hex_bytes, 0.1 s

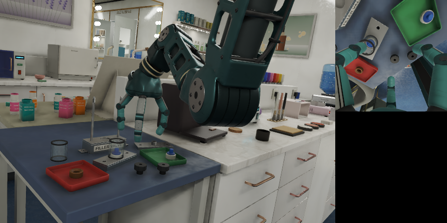R -52 180 682, -1 100 0, 87 1 -50, 100, tips 0 -63 152, 49 28 152, -49 28 152. Camera 1160, 2 18 98, 99 -11 0

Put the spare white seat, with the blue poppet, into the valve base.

8F985680D7FB8008207258008257FF7D57E77FF8297E87FF
